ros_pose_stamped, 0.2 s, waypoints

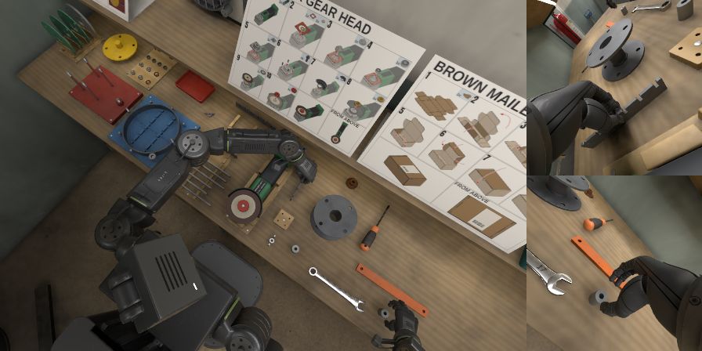R 332 -552 61, 0 0 -100, 100 8 0, 38, tips 12 15 104, 20 65 105, 5 64 105, -9 34 55, -18 33 50. L 569 -98 28, 0 0 -100, -3 100 0, 0, tips 13 -34 104, 20 -45 105, 6 -45 105, -8 -34 49, -18 -35 44. Base. Camera 190 -158 1013, 29 18 -94, 57 -82 2
right_pose: {position: {x: 0.3319, y: -0.5524, z: 0.0611}, orientation: {x: -0.677, y: -0.736, z: -0.001, w: 0.000}}
right_gripper: {position: 0.0375}
right_thumb: {thumb_x: 0.0123, thumb_y: 0.0145, thumb_z: 0.1042}
right_index: {index_x: 0.0200, index_y: 0.0648, index_z: 0.1050}
right_middle: {middle_x: 0.0051, middle_y: 0.0645, middle_z: 0.1051}
right_ring: {ring_x: -0.0086, ring_y: 0.0338, ring_z: 0.0554}
right_little: {little_x: -0.0182, little_y: 0.0326, little_z: 0.0500}
left_pose: {position: {x: 0.5687, y: -0.0984, z: 0.0277}, orientation: {x: -0.014, y: 1.000, z: 0.000, w: 0.002}}
left_gripper: {position: 0.0000}
left_thumb: {thumb_x: 0.0131, thumb_y: -0.0339, thumb_z: 0.1037}
left_index: {index_x: 0.0195, index_y: -0.0452, index_z: 0.1049}
left_middle: {middle_x: 0.0059, middle_y: -0.0449, middle_z: 0.1052}
left_ring: {ring_x: -0.0085, ring_y: -0.0344, ring_z: 0.0486}
left_little: {little_x: -0.0183, little_y: -0.0347, little_z: 0.0437}
base: {forward: 0.0000, left: 0.0000, turn_left: 0.000}

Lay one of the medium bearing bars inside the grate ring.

right_pose: {position: {x: 0.3300, y: -0.5519, z: 0.0371}, orientation: {x: -0.679, y: -0.734, z: -0.001, w: 0.001}}
right_thumb: {thumb_x: 0.0124, thumb_y: 0.0144, thumb_z: 0.1042}
right_index: {index_x: 0.0200, index_y: 0.0648, index_z: 0.1049}
right_middle: {middle_x: 0.0050, middle_y: 0.0643, middle_z: 0.1050}
right_ring: {ring_x: -0.0086, ring_y: 0.0338, ring_z: 0.0547}
right_little: {little_x: -0.0180, little_y: 0.0325, little_z: 0.0501}
left_pose: {position: {x: 0.5686, y: -0.0986, z: 0.0283}, orientation: {x: -0.014, y: 1.000, z: 0.000, w: 0.002}}
left_gripper: {position: 0.0004}
left_thumb: {thumb_x: 0.0189, thumb_y: -0.0693, thumb_z: 0.0795}
left_index: {index_x: 0.0153, index_y: -0.0261, index_z: 0.0944}
left_middle: {middle_x: 0.0028, middle_y: -0.0249, middle_z: 0.0922}
left_ring: {ring_x: -0.0085, ring_y: -0.0351, ring_z: 0.0472}
left_little: {little_x: -0.0182, little_y: -0.0353, little_z: 0.0432}
